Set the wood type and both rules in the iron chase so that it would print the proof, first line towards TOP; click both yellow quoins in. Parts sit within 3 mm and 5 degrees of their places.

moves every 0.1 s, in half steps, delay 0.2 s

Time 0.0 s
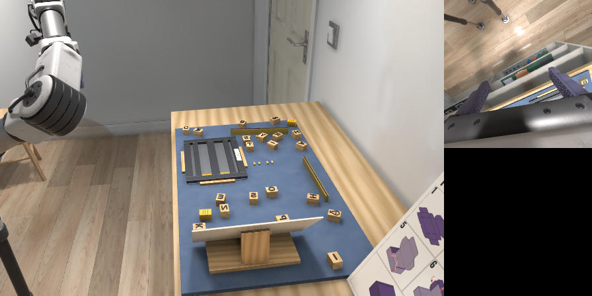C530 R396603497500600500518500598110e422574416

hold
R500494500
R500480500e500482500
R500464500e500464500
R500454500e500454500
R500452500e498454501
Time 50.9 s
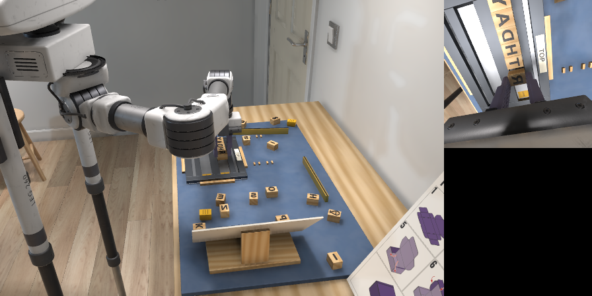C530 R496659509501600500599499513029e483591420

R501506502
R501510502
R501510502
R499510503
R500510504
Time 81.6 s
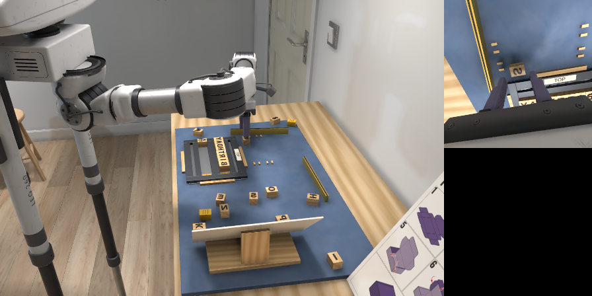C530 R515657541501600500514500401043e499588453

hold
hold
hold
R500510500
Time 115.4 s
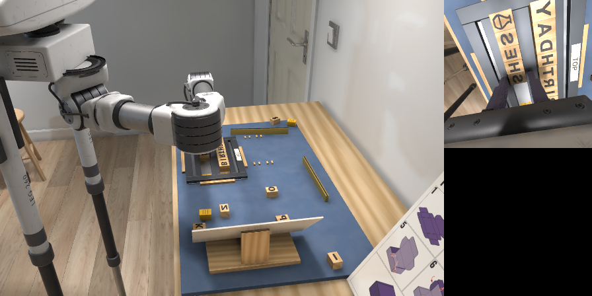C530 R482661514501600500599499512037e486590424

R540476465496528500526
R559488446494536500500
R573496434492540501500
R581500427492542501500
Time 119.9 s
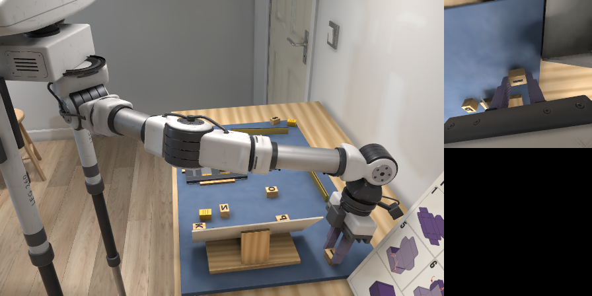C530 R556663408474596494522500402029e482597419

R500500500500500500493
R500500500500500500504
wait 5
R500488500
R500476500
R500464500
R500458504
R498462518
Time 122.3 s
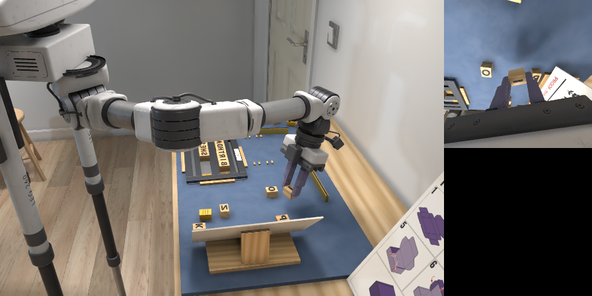C530 R535652458473595483559502419029e478584416

R419500584501452502500
R418500582501452502500
R417500581503454501500
R415500579502454499500
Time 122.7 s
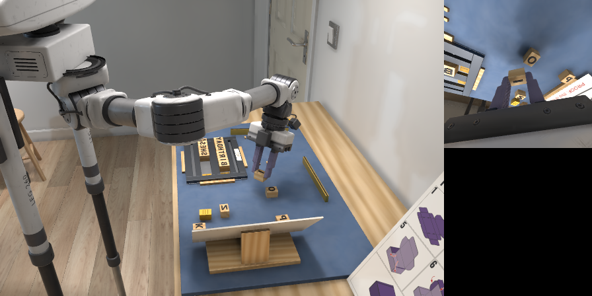C530 R517652476479595475583503445029e480582419

R412500578504454499500e525502533
R413500576504454499500e529504538
R418502572503454497500e533502547
R430506563503456497500
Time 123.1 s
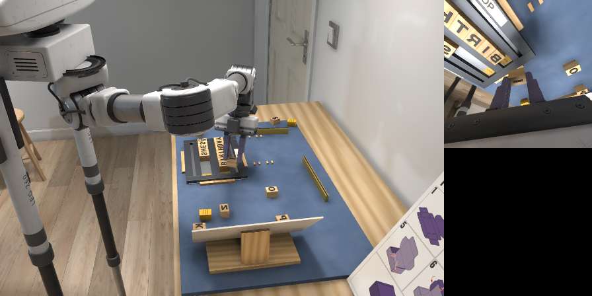C530 R499652494490595471597503477029e485581426

R444512551505462496500
R463522533504474499500
R481526518502484499500
R494522507502492499500
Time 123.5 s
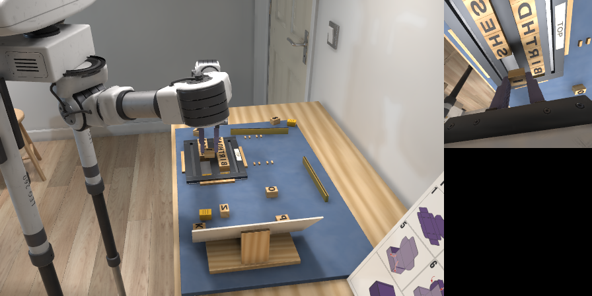C530 R485654506502596472600500507029e491582435

R498516501
R500510500
hold
hold
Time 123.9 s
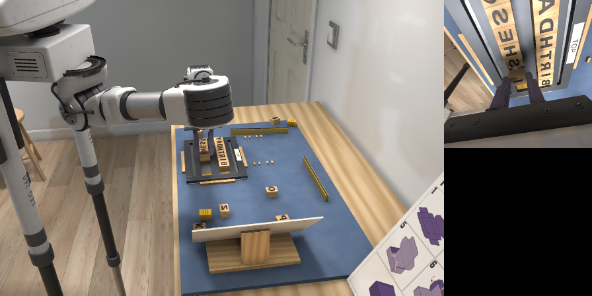C530 R483659508504596473599500513029e492584436

hold
R500500500
R501504502
R500508504
R499510503
R499510503
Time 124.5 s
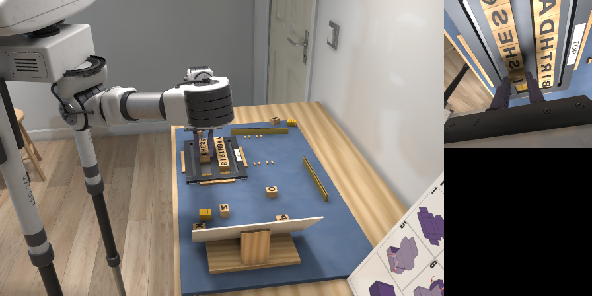C530 R483660508504596473599500512029e492585437

R500510504
R501508504
R501506502
R500504500
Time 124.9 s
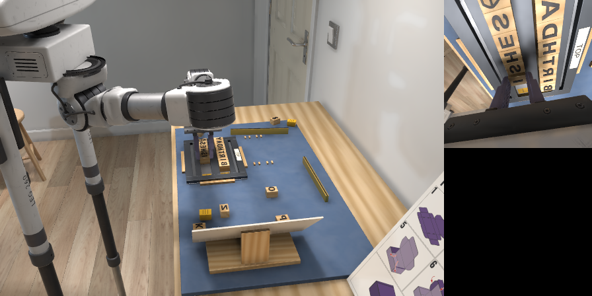C530 R483662509504596473599500512029e493586438

R500506500
R500504500500500500510
R500504500500500500508
hold
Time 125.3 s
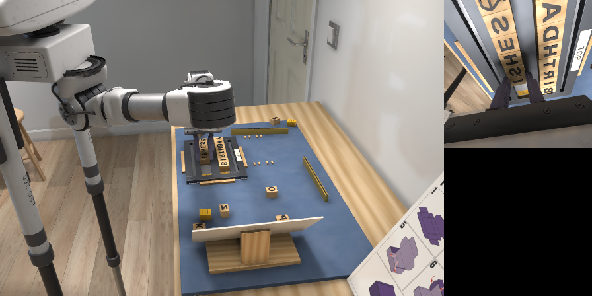C530 R483663509504596473599500512029e493586438

hold
hold
hold
hold
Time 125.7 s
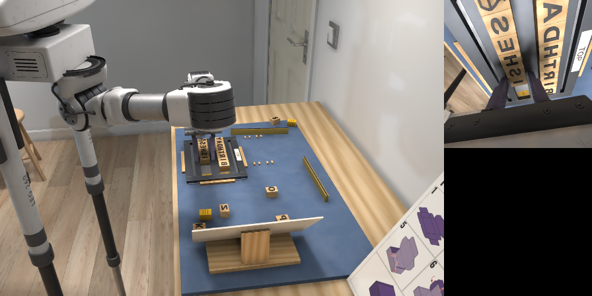C530 R483663509504596473599500512037e493587438

hold
R500490500
R501480502
R500470504498494501500
R499466509497486503506
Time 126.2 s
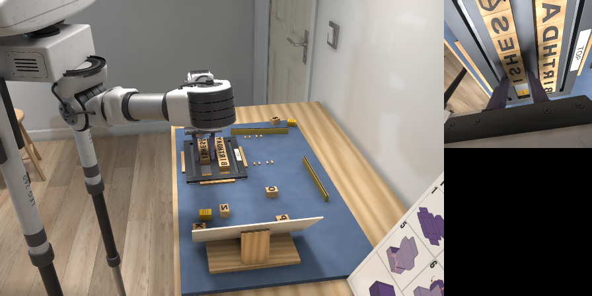C530 R483661509504596473599500512037e493585438

R496470523497462508500
R496476540494438513500
R494488552493420515500
R494496558493410515500
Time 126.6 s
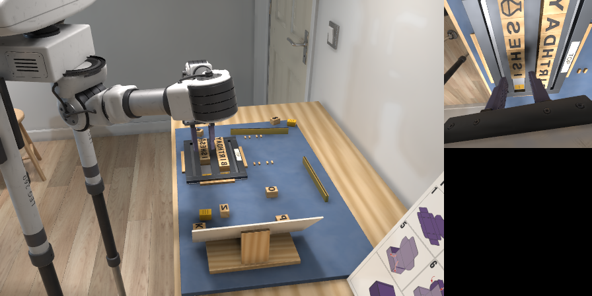C530 R482655514506596471592506539043e495582444

R495500562495406515500
R494500562496406517500
R492500565498406518500
R492502565500404517500
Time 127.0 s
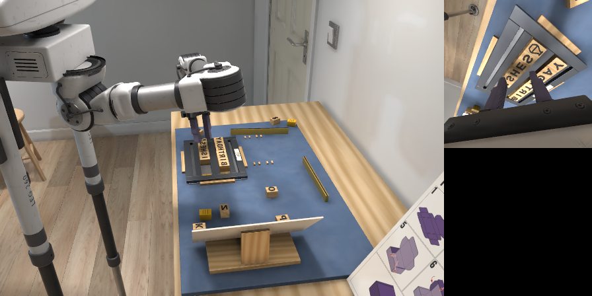C530 R481654527515595474544517588043e499584458

R491502566503404518500
R490502564505406519500
R489500566507406519500
R488500564506406521500e508536521
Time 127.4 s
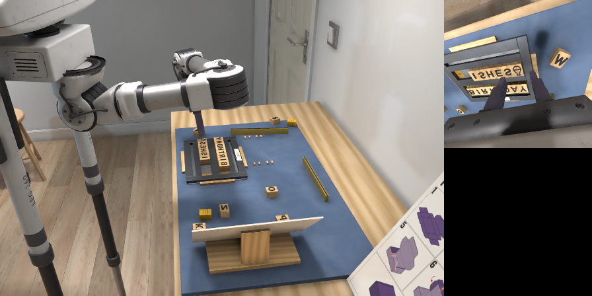C530 R479654542516598487473517595043e501588466

R488504560506412521500
R488510554508422521500
R491514538506444515500
R493516522504466509500
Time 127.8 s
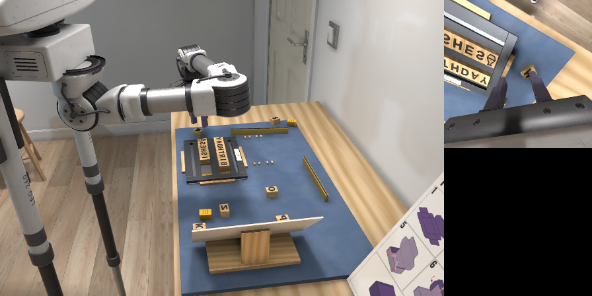C530 R477655555505600498419505558043e503595471

R497514510501484504500
R499510503
hold
hold
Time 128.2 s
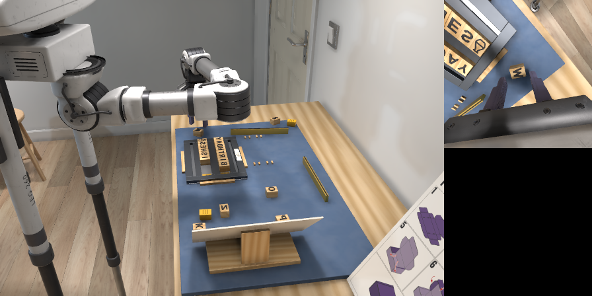C530 R476658558501600500410501544043e503598472

hold
R499512498
R499522498
R500526500
R500522500
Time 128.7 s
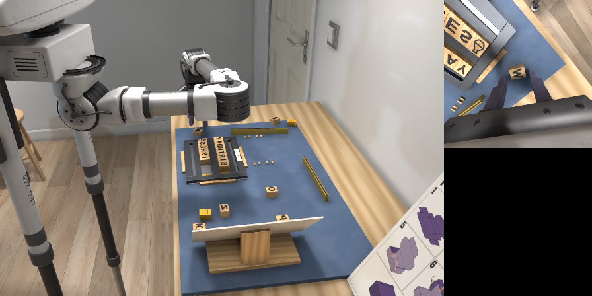C530 R475660558501600500410501544043e503599472

R500514500
R500508500
R500504500
hold
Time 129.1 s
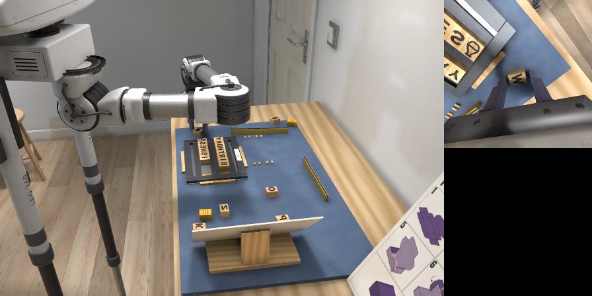C530 R476664558501600500410501544043e503601472

R500500500500500500481
hold
hold
hold
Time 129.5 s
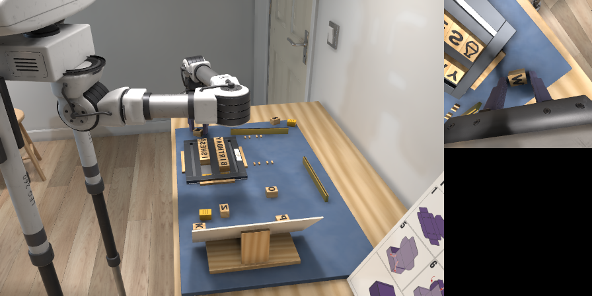C530 R476664558501600500410501544039e503601472

hold
hold
R500500500500500500493
R500500500500500500504
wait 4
R500488500
R499476498
R500464496500506500500
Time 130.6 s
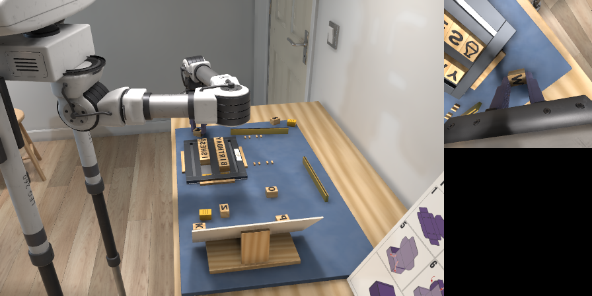C530 R476664558501600500410501544029e503601472

R502458489500514500500
R504462471500538500500
R508472452501562502500
R511484438500580500500
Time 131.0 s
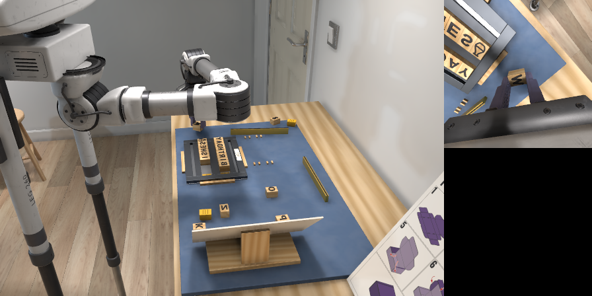C530 R476656556501600500415501552029e503596469

R510496430500592500500e486494422
R511500427500596500500e481502422
R511500427498596501500
R512500429498596501500
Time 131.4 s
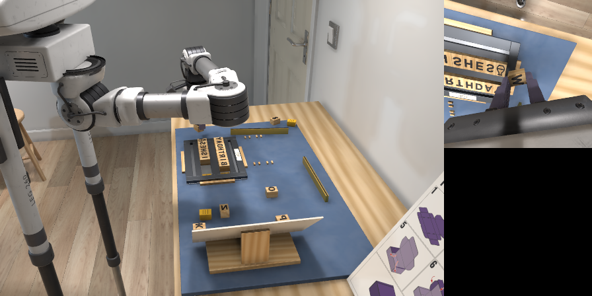C530 R478653542501600501462500592029e499595452

R512502429500596500500
R511500427500596500500
R511500427500596500500
R511500427500596500500
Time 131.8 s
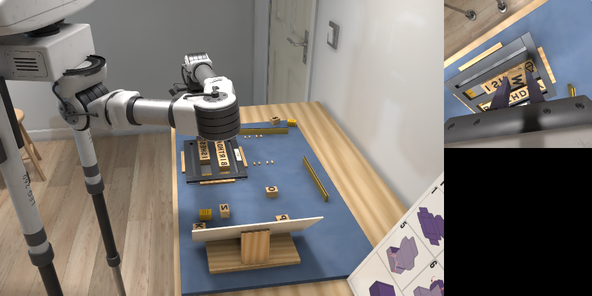C530 R480654526501600500533500594029e492593435

R509502428501596502500
R509506433501592502500e446502431
R510512441498582501500e454506445
R507518457498556501500
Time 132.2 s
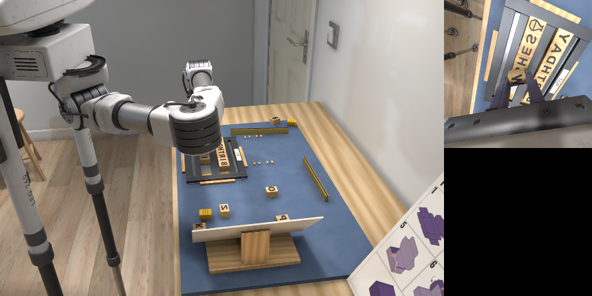C530 R482654510500600501587499548029e481592418

R503522475500532500500
R501522491500516500500
R501516497
R500508500
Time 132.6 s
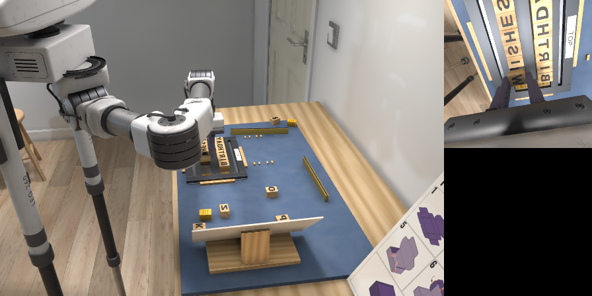C530 R484658502500600500599500513029e476593412

hold
hold
hold
R501502502
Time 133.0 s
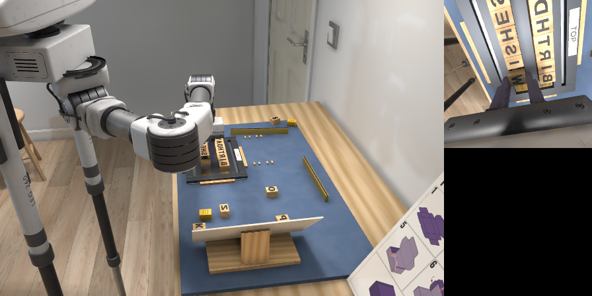C530 R484659502500600500599500512029e476594412

R501506504
R501508504499498498500
R499508503
R498510501500500500500
R499510503
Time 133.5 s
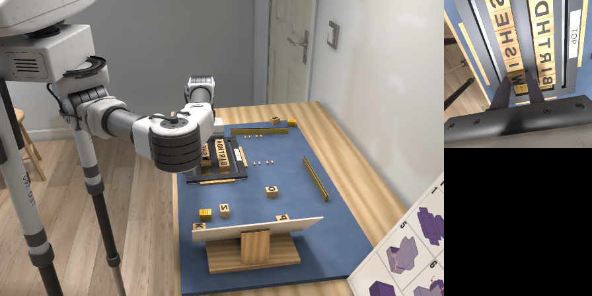C530 R484661503501600500599499513029e477594413

R501508504
R501506502
R501506502
R500506500
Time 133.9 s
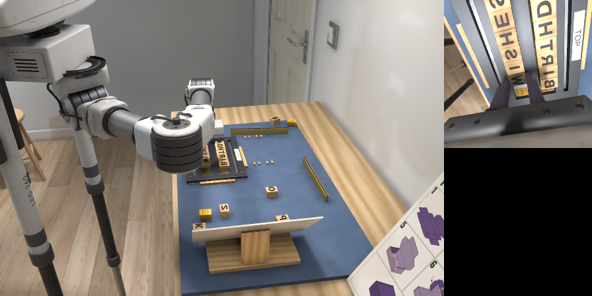C530 R484663503501600500599499513029e477595414

R500504500500500500510
R500502500500500500508
hold
hold
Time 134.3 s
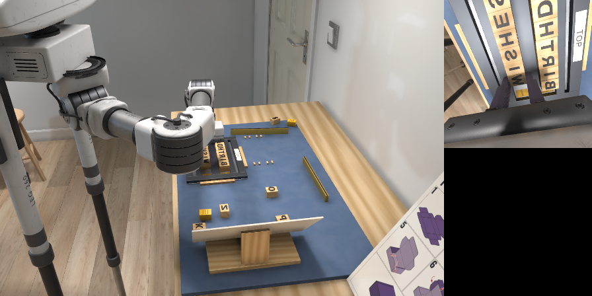C530 R484663503501600500599500512029e477596414

hold
hold
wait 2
R500492500
R500480500
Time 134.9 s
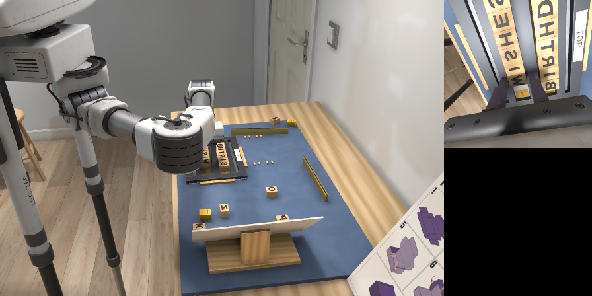C530 R484664503501600500599500512037e477596414

R504470505500506500500
R511464513500514500506
R528468534500536500500
R545478556500558500500
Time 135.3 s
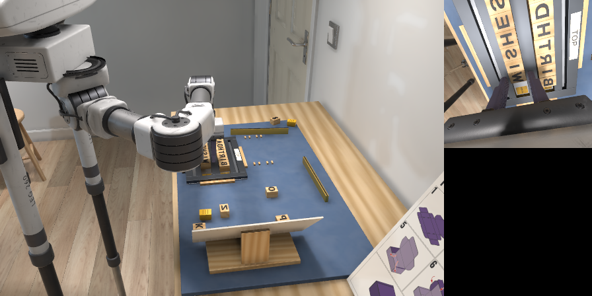C530 R484659504501600500600499509037e478593415

R557488572500574500500
R565496580500584500500e556496579
R568500583500588500500
R569502585500590500500
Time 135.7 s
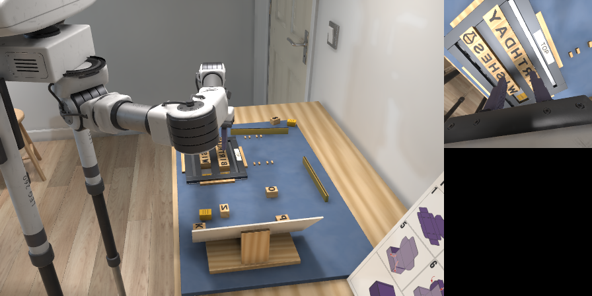C530 R495655517500600500593500464043e489590430

R569502585502590499500
R569500585501588497500
R569500585499588498500
R569500585500590500500
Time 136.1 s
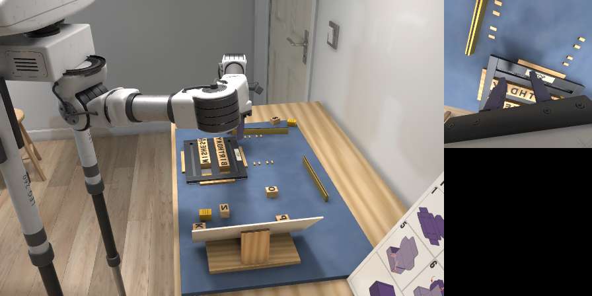C530 R510655535500600500550500413043e498589449

R568500583502590499500
R570500583501588497500e514510593
R570502585499588498500
R568502583499588498500
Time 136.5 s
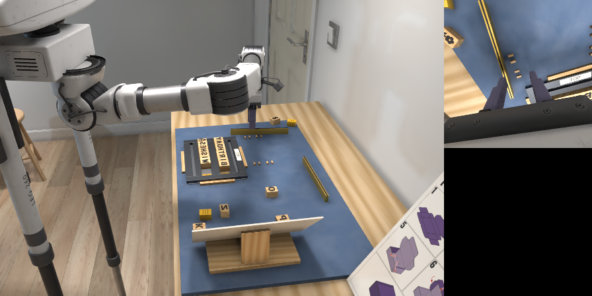C530 R525654554500600500485500401043e502590470

R564506578501584497500
R558510570501576497500
R543514550500554500500
R526516529500532500500
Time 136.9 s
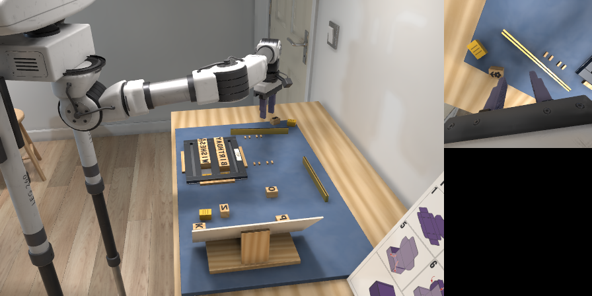C530 R539655571500600500428500430043e501592492

R512516510501514497500
R504512500
hold
R500502500500500500500
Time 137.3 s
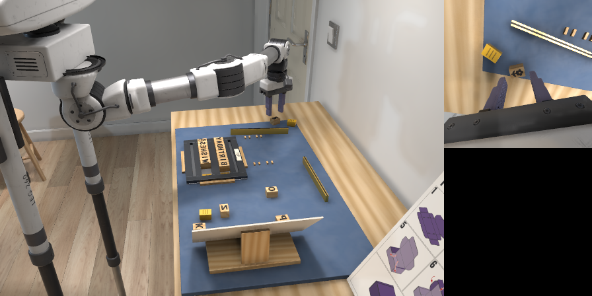C530 R544658577501600500415501447043e500594498

hold
hold
R500510500
R501520502
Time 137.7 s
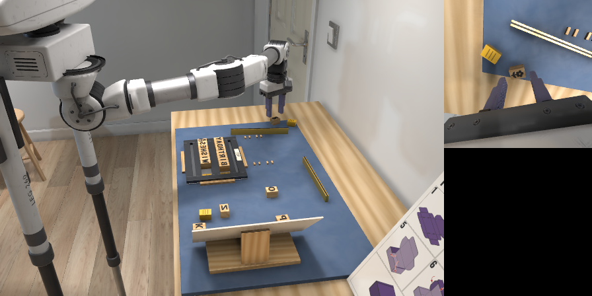C530 R544659577501600500415501447043e500594498

R503522501
R502520499
R500514500
R498510501
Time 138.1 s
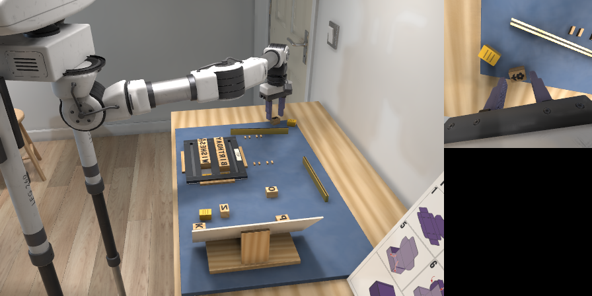C530 R544662577501600500415501447043e500596498

hold
hold
R502500499500500500481
hold
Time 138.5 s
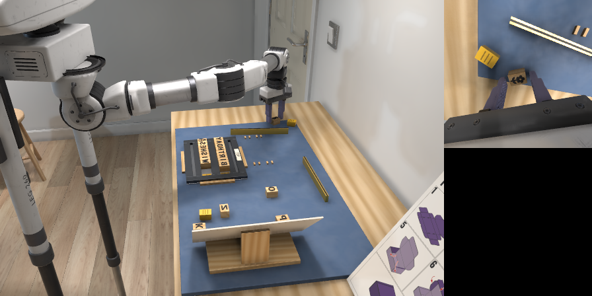C530 R544664577501600500415501447043e500597498

R500500500
hold
hold
hold
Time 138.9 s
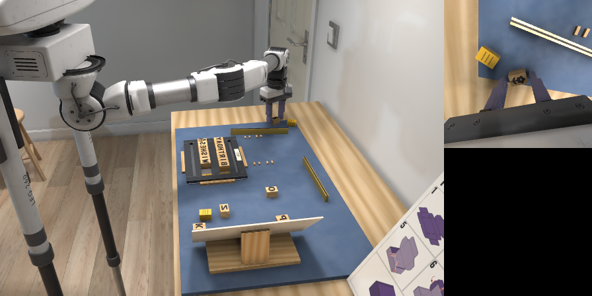C530 R544664577501600500415501447029e500597499

hold
R500500500500500500493
R500500500500500500504
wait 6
R500488500
R499476498
R495464493500496500500
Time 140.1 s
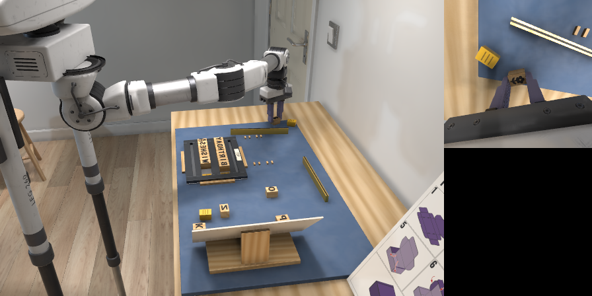C530 R544663577501600500415501447029e500597498

R488460485500486500500
R473462463500464500500
R458472439500442500500
R444484421500426500500
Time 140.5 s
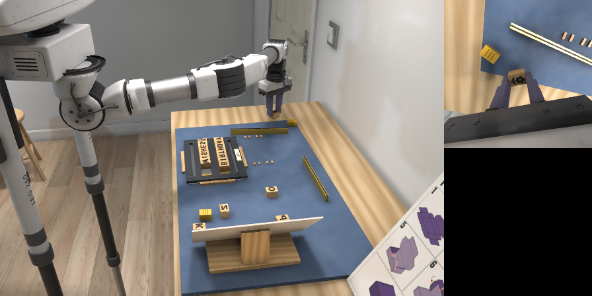C530 R541655573501600500423501436029e501592492

R434496411498416501500
R433500408498410501500
R433500408498410501500
R432500406499410503500
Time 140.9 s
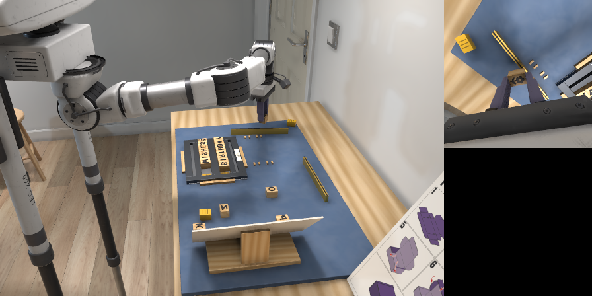C530 R527654555502600500474501404029e502588469

R430500407499410503500
R430500407501410502500
R432500406500410500500e463510403
R432502406498410501500
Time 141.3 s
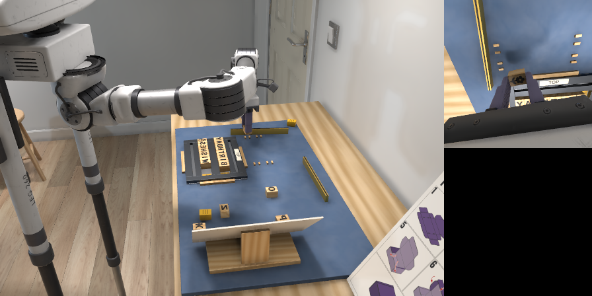C530 R512653535501600501540500408029e497588446

R433502408498410501500
R433500408499410503500
R433500408499410503500
R436506411498416501500
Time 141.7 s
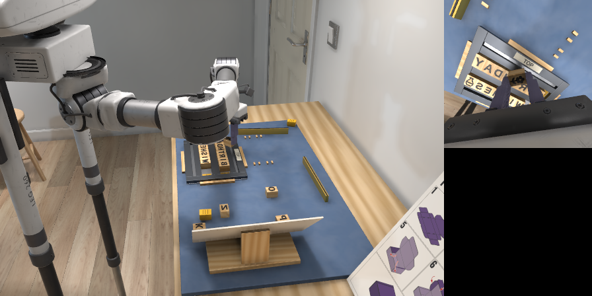C530 R498653514501600500589499454029e486590425

R442514421498424501500
R458520445501446502500
R475524469501468502500
R491522486
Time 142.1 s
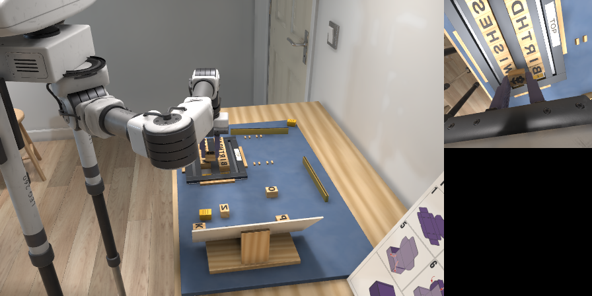C530 R485656498501600500600499506029e472593409

R499516496498496501500
R500508500
R500502500
hold
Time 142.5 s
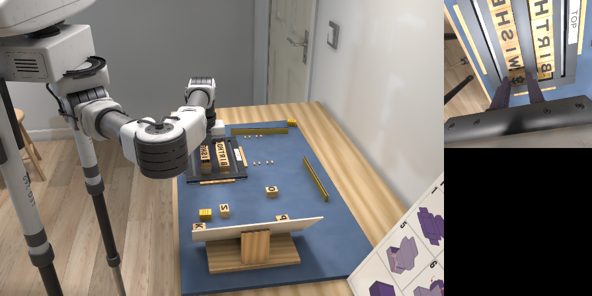C530 R484660496500600500599500513029e471594408

hold
R500502500
R501506502
R499508503
R499508503502502499500
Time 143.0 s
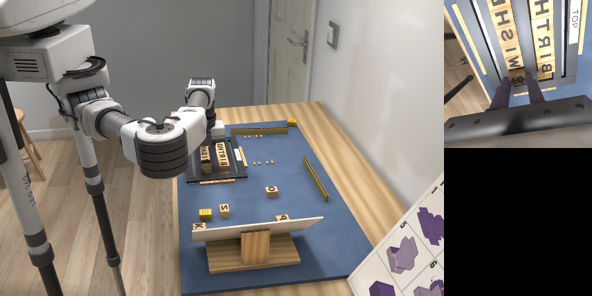C530 R484660497500600500599500513029e471594408

R499510503
R501510504500500500500
R501510504
R499506503
